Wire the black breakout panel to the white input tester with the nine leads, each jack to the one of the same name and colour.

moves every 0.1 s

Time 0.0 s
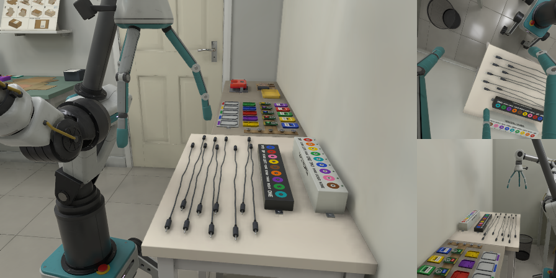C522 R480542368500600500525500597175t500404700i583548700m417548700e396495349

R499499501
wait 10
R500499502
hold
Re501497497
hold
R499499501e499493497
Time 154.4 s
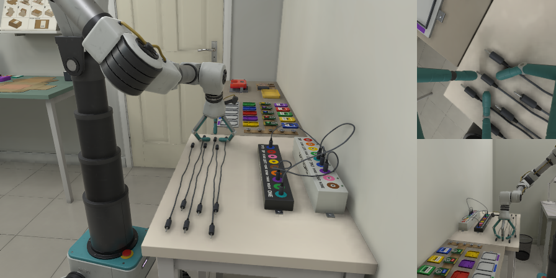C522 R510612510503593536493536407035t500477668i521512667m479512667e463526407

R500506501t500505500i496498500m504498500e488513505
R500503502t500505500i496498500m504498500e490511505
Rt500505500i496498501m504498501e490511506
R499502503t500505500i496498501m504498501e490510506
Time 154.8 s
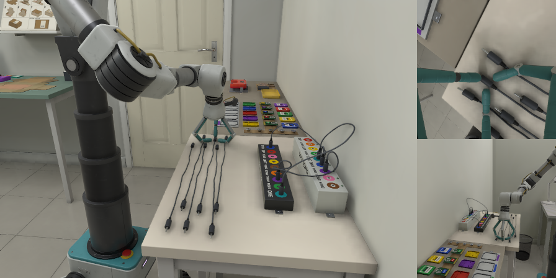C522 R510614510504593536491536407023t500484668i516509667m483509667e460529408

R499502503t500499500i496498501m504498501e491510506
Rt500499500i496498501m504498501e493507504
R499502502i496498500m504498500
Ri496498500m504498500
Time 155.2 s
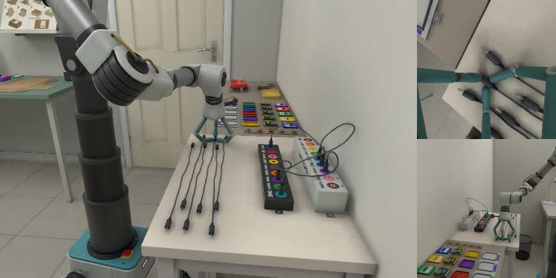C522 R510614511504593536491536407015t500484667i511506667m488506667e458532410

R499501502i496498500m504498500
R499498502t500502499i498499500m502500500e497503500
R499494502t500506497i494497497m506498497e495505501
R499488502t500510495i490495494m510495494e491508503
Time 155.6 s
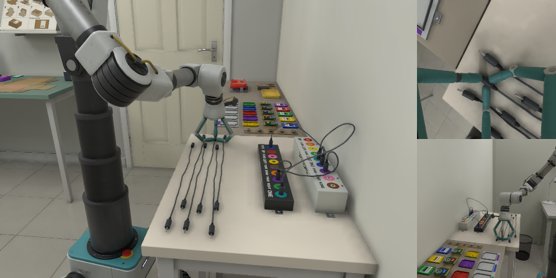C522 R510614511504593536491536407012t500486667i510505667m489506667e457532410

R499482502t500509495i489494493m511494493e489510504
R499477501t500506497i488495493m512495494e487511505
R499475501e488510506
R499480501e491508505
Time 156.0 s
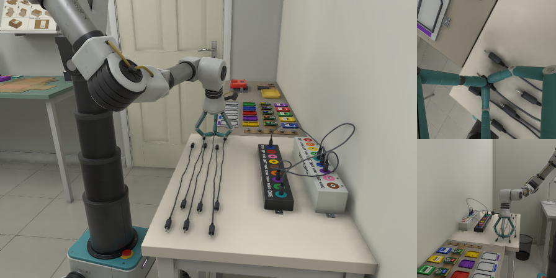C522 R510608511504593536491536407005t500493662i510504667m490504667e453536412

Rt500502500
hold
hold
hold
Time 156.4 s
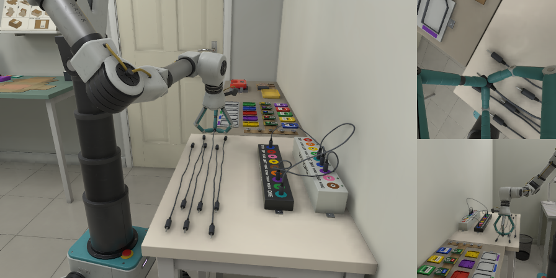C522 R510605511504593536491536407005t500493662i510504667m490504667e452537413

hold
R499490501497495500500
R499480500494490500500
R499472499492484500500
R498469498490480500500
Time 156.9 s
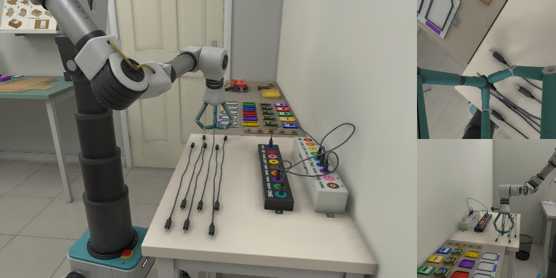C522 R510601511501595532499532405005t500493662i510504667m490504667e456534413

R497468495489478500500
R496468493488478499500
R495470489488478498500e528474501
R494472485488478497500
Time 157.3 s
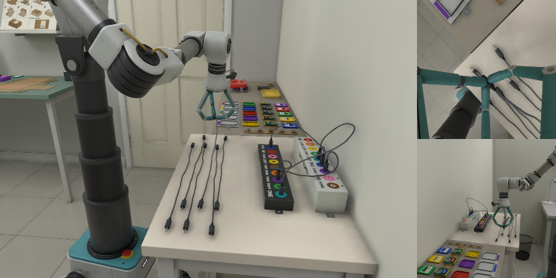C522 R508591508496598520521520404005t500493662i510504667m490504667e464527415

R494475481488477497500
R493479477488477496500
R492482475489477496500
R491485474489477495500
